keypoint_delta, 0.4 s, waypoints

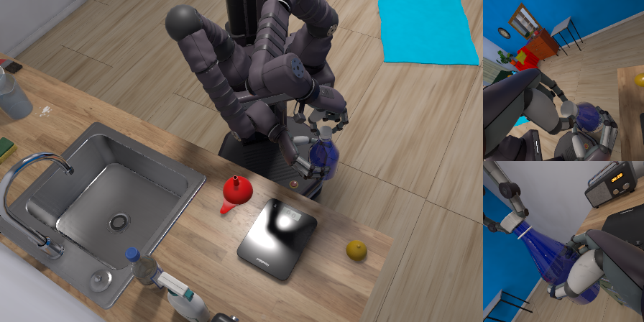R 171 972 657, 96 21 -17, -18 2 -98, 69, tips 17 2 140, 21 86 140, 4 87 141, -12 88 136, -28 85 121. L 158 842 653, 2 100 3, -100 2 -9, 16, tips 16 -18 139, 16 -61 140, 7 -38 66, -9 -36 58, -23 -36 52. Camera 1109, -7 83 56, 100 9 0

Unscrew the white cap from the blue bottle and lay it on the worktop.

R500500500497500485502499515t498543492i499473494m500487497r501493499l500497500 L499476499515499502485500500t501482496i501518493m500500500r500501501l500500500
